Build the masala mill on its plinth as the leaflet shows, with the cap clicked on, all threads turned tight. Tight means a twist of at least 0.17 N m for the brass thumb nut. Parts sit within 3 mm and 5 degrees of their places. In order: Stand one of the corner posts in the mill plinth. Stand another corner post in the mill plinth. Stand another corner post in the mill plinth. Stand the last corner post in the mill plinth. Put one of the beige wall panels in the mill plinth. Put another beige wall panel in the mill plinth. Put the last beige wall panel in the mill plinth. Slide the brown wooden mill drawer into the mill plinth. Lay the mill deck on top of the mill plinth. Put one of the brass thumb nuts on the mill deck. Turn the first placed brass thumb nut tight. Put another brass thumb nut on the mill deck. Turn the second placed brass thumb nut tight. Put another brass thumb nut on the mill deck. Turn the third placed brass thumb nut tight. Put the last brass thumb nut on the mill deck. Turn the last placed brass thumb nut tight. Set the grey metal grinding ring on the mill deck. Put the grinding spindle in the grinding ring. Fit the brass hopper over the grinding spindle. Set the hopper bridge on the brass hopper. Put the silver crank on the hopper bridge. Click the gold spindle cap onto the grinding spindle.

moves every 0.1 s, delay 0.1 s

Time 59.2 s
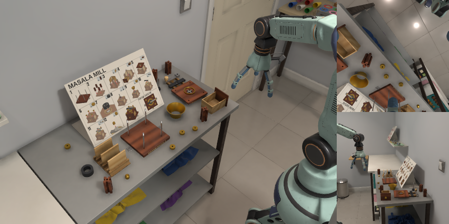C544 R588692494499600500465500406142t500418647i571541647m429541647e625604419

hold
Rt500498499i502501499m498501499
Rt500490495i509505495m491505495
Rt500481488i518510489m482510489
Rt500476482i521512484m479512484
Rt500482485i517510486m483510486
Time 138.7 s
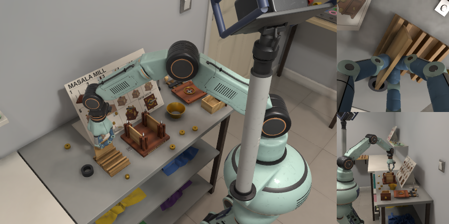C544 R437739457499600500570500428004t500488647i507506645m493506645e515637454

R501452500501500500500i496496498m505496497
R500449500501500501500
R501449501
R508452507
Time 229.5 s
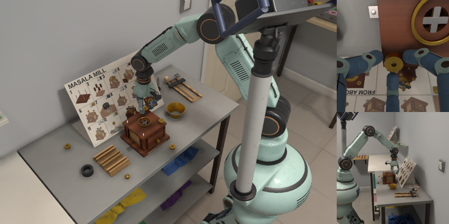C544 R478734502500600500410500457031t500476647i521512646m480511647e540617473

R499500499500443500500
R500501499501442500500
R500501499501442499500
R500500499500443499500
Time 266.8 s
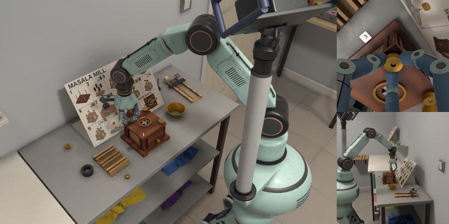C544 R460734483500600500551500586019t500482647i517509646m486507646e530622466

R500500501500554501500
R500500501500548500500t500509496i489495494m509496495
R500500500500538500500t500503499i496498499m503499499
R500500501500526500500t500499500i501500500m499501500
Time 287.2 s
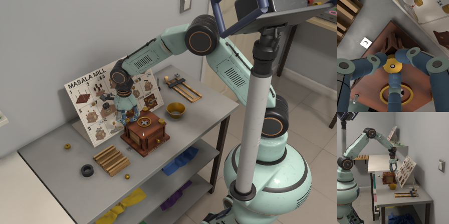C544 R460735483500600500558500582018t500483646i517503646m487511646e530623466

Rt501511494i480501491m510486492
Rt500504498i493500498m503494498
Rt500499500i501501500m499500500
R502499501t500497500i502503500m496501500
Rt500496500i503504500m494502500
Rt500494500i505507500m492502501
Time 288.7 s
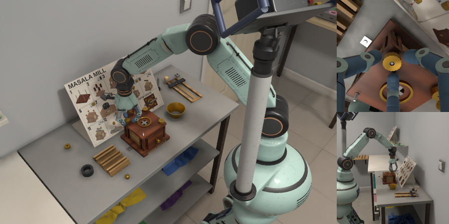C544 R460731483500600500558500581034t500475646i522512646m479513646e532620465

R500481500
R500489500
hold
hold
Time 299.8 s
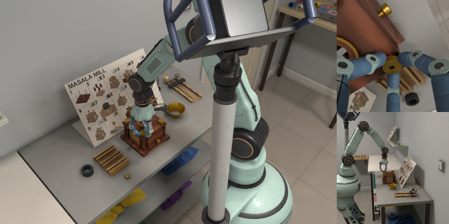C544 R478734465497600491445491417019t500482646i515508646m485509646e530606443

R499501500500558501500
R499501500500557501500
R499501500500558500500
R498502500500559500500
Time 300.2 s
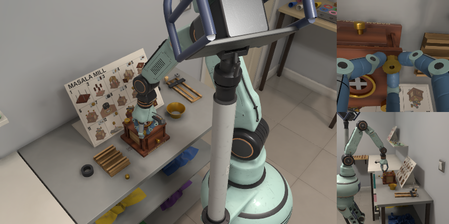C544 R478734465491600497401491488019t500482646i515508646m485509646e532604441

R498501500500558501500
R499501501500558501500
R499501501500558500500
R499501501500558500500m511490493
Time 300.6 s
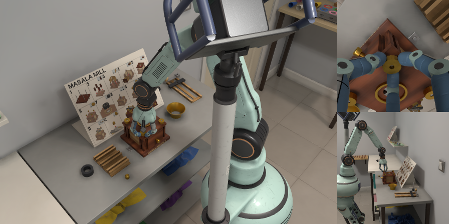C544 R478734465492600505427491567019t500482646i515508646m485509647e532604440

R499501501500558501500
R499501501500559501500
R499501501500559500500
R500501501500558500500
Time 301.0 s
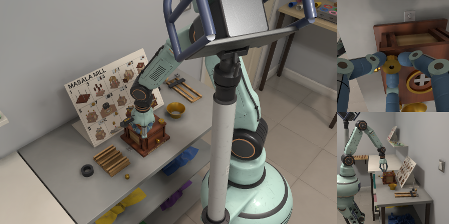C544 R478734465498600509504491600019t500482646i514508646m484509646e530604439

R500501501500557500500
R500501501501558500500
R500501501501559500500
R500501501500557501500
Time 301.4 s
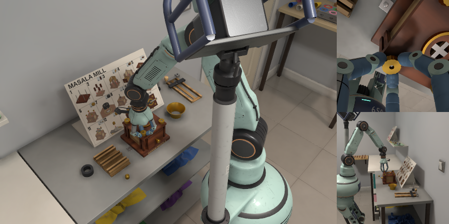C544 R478734465506600508578491562019t500482646i514508646m484509646e527606440

R501501501500554501500
R501501500500549500500t500509496i491495496m510493495
R500501500500539500500t500503499i497499499m503498499
R500501500500527500500t500499500i501501500m499501500
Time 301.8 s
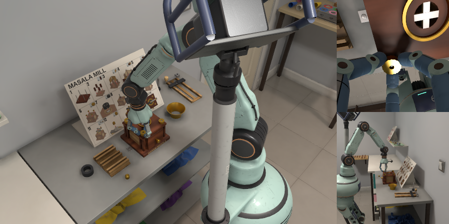C544 R478734465509600502600491497020t500481646i515508647m484509647e526607441

R500501500500506500500t500497500i502502500m497501500
R500501500500484501500t500496500i503502500m496501500
R500500500500467501500m497501500
R501499499499457501500i504502500m498501500
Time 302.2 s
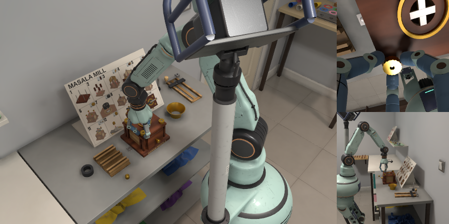C544 R478734465507600503599492513027t500477646i518510647m480511647e527606441

R500499499498450502500m499501500
R500498500498445502500t500499500
R501499500498443501500
R501499500497443501500
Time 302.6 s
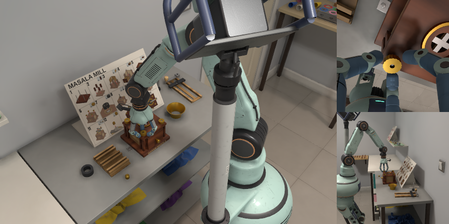C544 R478734465502600504559496581031t500476646i520512647m480511647e529605440

R500499501497443500500
R501499501497443499500
R500500501498442499500
R499500501499443500500
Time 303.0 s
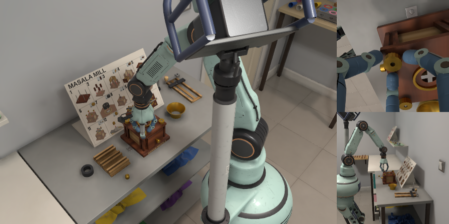C544 R478734465500600501477499597031t500476646i521512647m480511647e530605441

R499500501499443500500
R500500501500442499500
R499500500500443499500
R498500500500442500500
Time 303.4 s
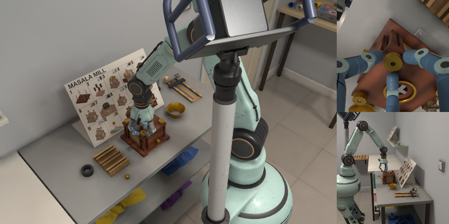C544 R478734465500600500411500546031t500476646i521512647m480511647e530605441

R499500500500443500500
R500500500500443500500
R499500499500442500500
R499500499500442499500
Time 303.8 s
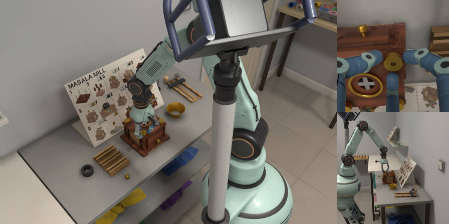C544 R478734465499600500408500461031t500476646i521512647m480511647e530605441

R499500499500443499500
R499500499500443500500
R500500499500443500500
R501501499500443500500
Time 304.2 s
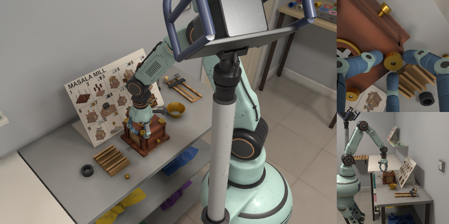C544 R477733465500600500459500409031t500476646i521512647m480511647e530605441

R501501499500442500500
R500500499500443500500
R500500499500447500500
R501500499500452500500t500505500i496497500m505498500
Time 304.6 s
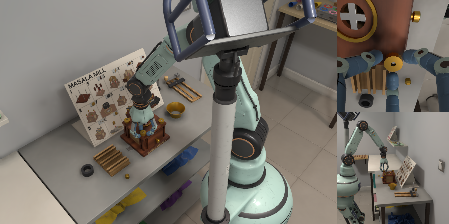C544 R478734464500600500550500413031t500476646i521512647m480511647e530605441

R501500500500461500500
R500500500500472500500t500505500i495497500m505498500
R500500500500485500500t500499500i499500500m505497500
Rt500499500m504497500
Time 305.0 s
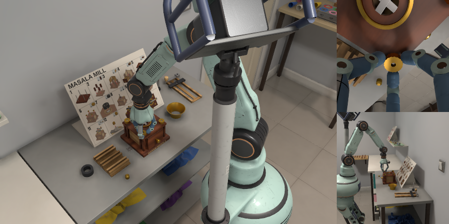C544 R478734464500600500582500443023t500480647i518511647m485509647e530605441

Rm505497500
Rt500505498i494496497m504497497
R500500500500502500500t500507498i491495496m506496496
R500501501500510500500
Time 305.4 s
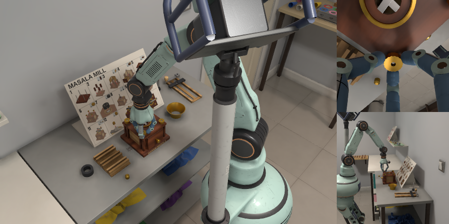C544 R478734464500600500581500442021t500481646i517510647m486508647e530605441

R499501501500521500500t500506498i491495496m507496496
R499500501500534500500t500507497i490494495m509495495
R499500501500544500500i489493495m510495495
R499500501500551500500t500507497
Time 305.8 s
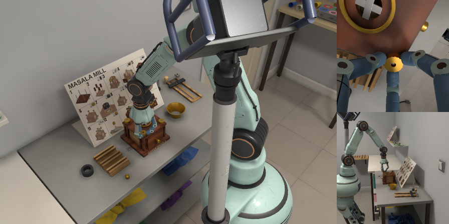C544 R478734465500600500546500411020t500482646i517510647m486508646e529605441

R499500501500555500500t500508497i487492494m511494494
R500500501500558500500t500509496i485491493m513493493
R500500501500559500500t500510496i484491492
R500500501500558500500
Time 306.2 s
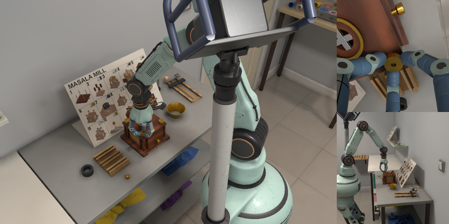C544 R478734465500600500463500407019t500482646i517510647m487508646e529605441

R500500501500558500500
R500500501500558500500
R501500501500558500500
R501500501500558500500
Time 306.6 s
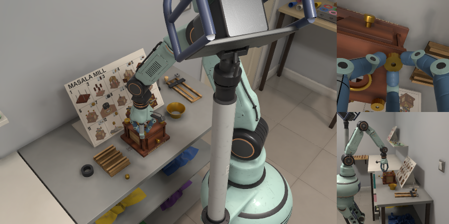C544 R478734465500600500405500468019t500482646i517510647m487507646e529605441

R501500501500558500500
R501500500501558501500
R501500500501558501500
R501500500500558500500
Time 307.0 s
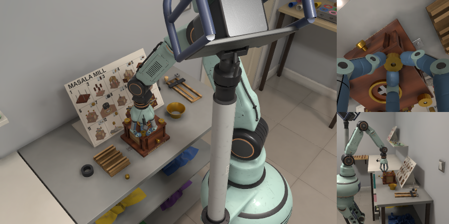C544 R478734465500600501415499552019t500482646i517510647m487507646e530605441

R500501500499558500500
R500501500500557501500
R500500499501557501500
R500500499500558500500
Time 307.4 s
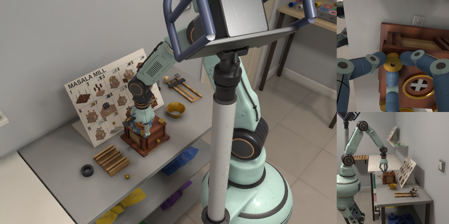C544 R479734465500600500485500599019t500482646i516510647m486507646e530605441

R500501499500558500500
R500501499500559500500t500510495i485492492m513495493
R500500499500558500500
R499500500500558500500
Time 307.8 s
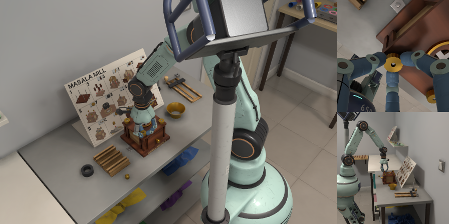C544 R479734465500600500567500574019t500482646i516510647m486507646e530605441

R499500500500557500500
R499500500501553501500
R499501500501548500500t500508497i489494495m511496495
R499500500500538500500t500503499i496498498m504499498
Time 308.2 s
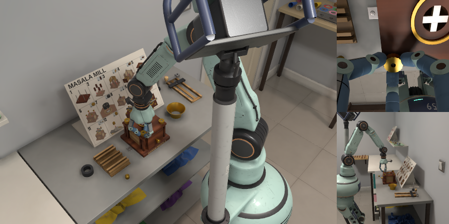C544 R478734464500600500600500504019t500482646i516511646m486508646e530605441

R500500500500526500500t500499500i501500500m499500500
R500500500500505500500t500497500i503501500m497501500
R501500500500484500500t500495500i504502500m496502500
R501500500500467500500m497502500
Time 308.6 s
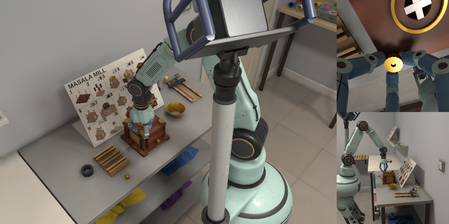C544 R478734464500600500600500493025t500479646i519512647m483509646e530605441

R501500501500456500500t500499500i502501500m496503500
R501500501500448500500t500499500i501500500
R501500501500444500500
R500500501500443499500i500499500
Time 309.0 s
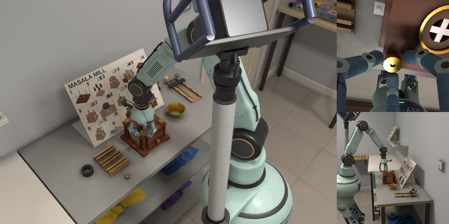C544 R479734465500600500578500563031t500477646i521513647m480511646e530605441

R500500501500442499500
R500500501500442500500
R500500501500443500500
R500500501500442500500
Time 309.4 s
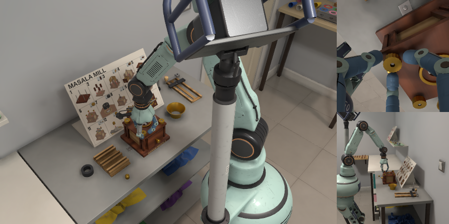C544 R479734465500600500502500600031t500476646i521512647m479511646e530605441

R499500501500442499500
R499499501500442499500
R499500500500442500500
R499500500500442500500
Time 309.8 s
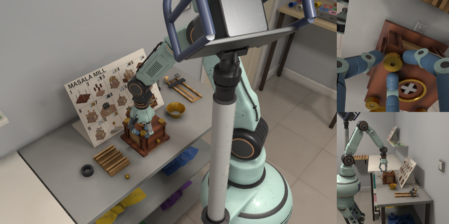C544 R478734465500600500425499566031t500476646i521512647m479512647e530605441

R499500500500442499500
R499500500500442499500
R499500500500442500500
R499500500500442500500
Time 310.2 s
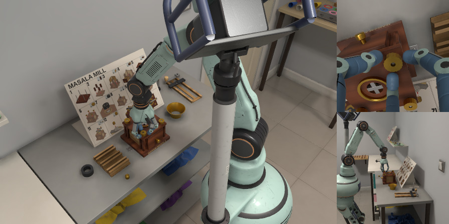C544 R478734465500600500401500485031t500476646i521512647m479512647e530605441

R499500499500442499500
R499500499500442499500
R499500499500442500500
R500500499500442500500
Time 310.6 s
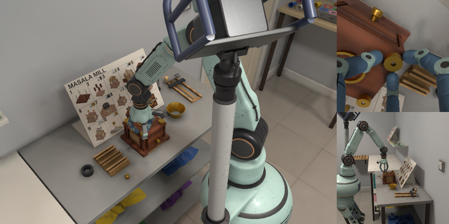C544 R477734465500600500449500414031t500476646i521512647m479512647e529605441

R501500499500443500500
R501501499500443500500
R500501499500442499500
R500500499500446499500
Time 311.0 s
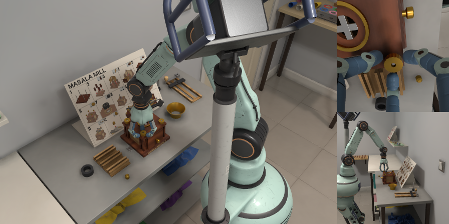C544 R478734465500600500532500405031t500476646i521512647m479512647e529605441

R500500499500452500500t500504500i495497500m504498500
R501500500500461500500
R501500500500472500500t500504500m504498500
R500500500500485500500t500504500i500499499m504498500
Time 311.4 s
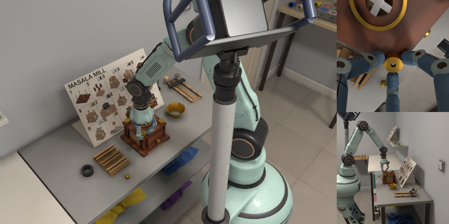C544 R478734464500600500580500440024t500480646i517511647m483510647e529605441

Rt500504500m504498500
Rt500499500m504498500
Rt500502499i496497499m503498499
R500500500500502500500t500506497i491495496m507496496
R500500500500510500500t500509496i489493495m509494494
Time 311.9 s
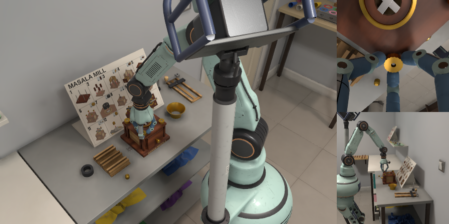C544 R478734464500600500582500443022t500481646i517510647m485509647e529605441

R500500500500521500500t500508497
R499500501500534501500
R499500501500544501500i489495495
R499499501500552500500t500508497i488494495m509493495
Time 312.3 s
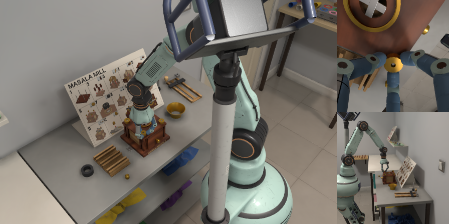C544 R478734465500600500554500416020t500482646i517510646m486509646e529605441

R499500501500556500500t500509496i487493494m510492494
R500500501500557500500t500510495i486492493m512491493
R500500501500558500500
R500500501500558500500
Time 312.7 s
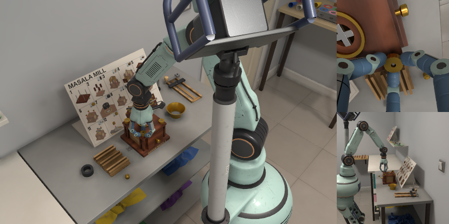C544 R478734465500600500474500403019t500482646i516510646m486509646e529605441

R500499501500559500500
R500500501500558501500
R501500501500558501500
R501499501500558500500
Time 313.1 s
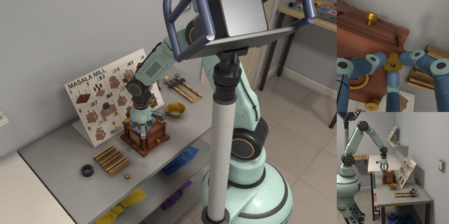C544 R478734465500600500414500449019t500482646i516510646m486508646e529605441

R501500501500558500500
R501500501500558500500
R501499500500558500500
R501500500500558500500
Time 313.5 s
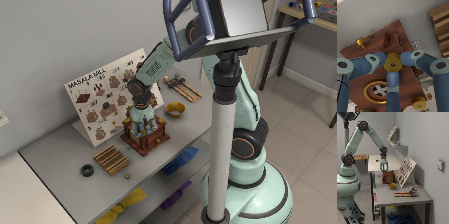C544 R478734465500600500410500543019t500482646i516510646m486508646e529605442

R501500500500558501500
R501500500500558501500m511491494
R501500499500558500500
R501500499500557500500
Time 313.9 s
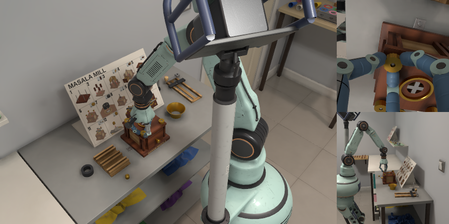C544 R479734465500600500475500597019t500482646i516509646m486508646e530605441

R500500499500558500500
R500500499500558500500
R500500499500558500500
R500500499500559500500
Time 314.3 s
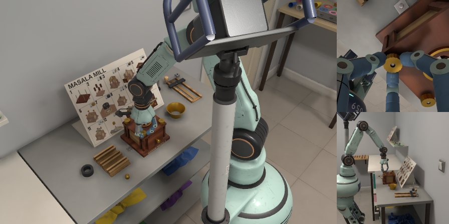C544 R479735465500600500558500582019t500482646i516510646m486508646e530605441

R499500499500557500500
R499500499501553500500
R499500499501549500500t500508497i491494496m509493495
R499500500500540500500t500503499i497498499m503498499
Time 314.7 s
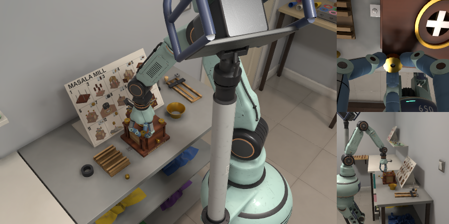C544 R478735464500600500599500513019t500482646i516510646m486508646e529605441

R499500500500527500500t500499500i501500500m499500500
R500500500500505500500t500497500i502502500m497501500
R500500500500483500500t500496500i503502500m497502500
R501500500500466500500
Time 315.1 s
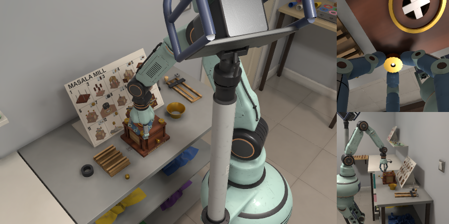C544 R478734464500600500599500488024t500479646i518511647m484509647e529605441

R501500500500456500500t500499500m498501500
R501500501500449500500m497502500
R501500501500444500500t500499500i501500500
R500499501500442500500
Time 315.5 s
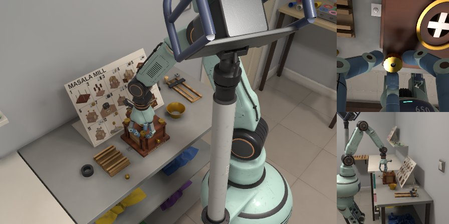C544 R479734465500600500584500554029t500477646i520512647m481511647e530605441

R500499501500442499500i501500500
R500500501500442499500
R500500501500443500500
R500500501500442500500
